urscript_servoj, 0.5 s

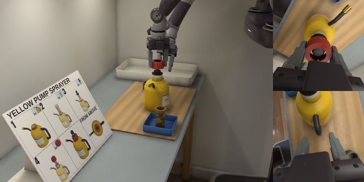R joints -5 53 45 55 67 37 -132, 522 -25 169, 11 56 -82, 98 -20 0, 50. L joints -10 55 17 68 0 40 119, 546 101 233, 0 0 -100, 95 32 0, 59. Torso joints 914. Camera 452 1504 694, 12 -91 -39, -99 -14 0
servoj([-0.0871, 0.9248, 0.7822, 0.9514, 1.1699, 0.6433, -2.3106]) # right
rq_move(119) # right
servoj([-0.1798, 0.9595, 0.3008, 1.1859, -0.0015, 0.6975, 2.0750]) # left
rq_move(94) # left
set_torso([0.914])

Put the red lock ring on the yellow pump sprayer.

servoj([-0.1346, 1.0354, 0.7484, 0.8706, 1.1857, 0.6179, -2.2832]) # right
rq_move(146) # right
servoj([-0.1779, 0.9925, 0.3016, 1.1635, -0.0013, 0.6868, 2.0729]) # left
rq_move(123) # left
